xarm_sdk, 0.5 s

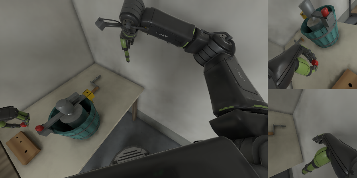R 555 -73 1149, 0 -1 -100, 100 0 0, 96, tips 15 -12 123, 21 106 124, 4 106 125, -13 107 122, -28 104 102. L 378 505 935, -1 0 -100, -46 89 1, 13, tips 15 -31 124, 24 -61 126, 6 -59 125, -10 -42 56, -22 -41 51. Base. Camera 97 -14 1433, 60 -13 -79, -22 -98 0
right.set_servo_cartesian([554.7, -72.9, 1149.5, 179.9, 0.5, 90.0])
right.set_gripper_position(850)
right.move_thumb(15.0, -12.0, 123.1)
right.move_index(21.1, 105.7, 124.2)
right.move_middle(4.0, 106.2, 125.3)
right.move_ring(-12.5, 106.7, 121.6)
right.move_little(-28.2, 104.4, 102.2)
left.set_servo_cartesian([378.2, 505.2, 935.4, 179.5, -0.7, -152.8])
left.set_gripper_position(119)
left.move_thumb(14.8, -31.4, 124.2)
left.move_index(24.1, -61.0, 125.7)
left.move_middle(6.3, -58.7, 124.8)
left.move_ring(-10.1, -42.1, 56.3)
left.move_little(-21.5, -41.4, 51.3)
base.move(0.0, 0.0, 0.0)

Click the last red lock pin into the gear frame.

right.set_servo_cartesian([554.5, -72.7, 1149.6, 179.8, 0.4, 90.0])
right.move_thumb(14.9, -11.9, 123.1)
left.set_servo_cartesian([406.2, 409.8, 1008.8, 179.9, -1.1, -166.3])
left.set_gripper_position(0)
left.move_thumb(16.7, -48.1, 119.3)
left.move_index(22.2, -50.9, 122.5)
left.move_middle(6.0, -52.5, 121.9)
left.move_ring(-10.0, -42.1, 56.1)
left.move_little(-21.1, -41.4, 51.2)
